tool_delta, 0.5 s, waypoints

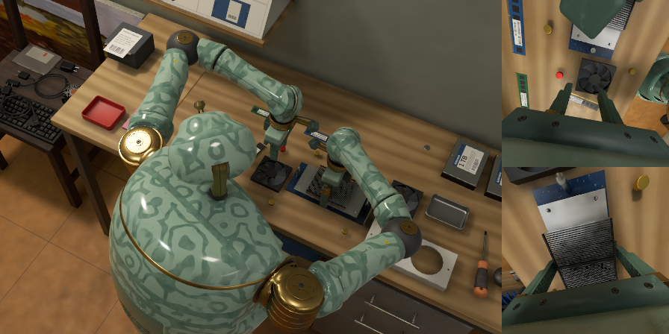R 264 1386 860, 0 100 0, 47 0 88, 109. L 109 1318 943, -1 100 0, -46 -1 -89, 48. Base. Camera 1419, 2 83 56, 100 -2 0

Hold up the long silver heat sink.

R499500491500500501477 L500500500 B500500500
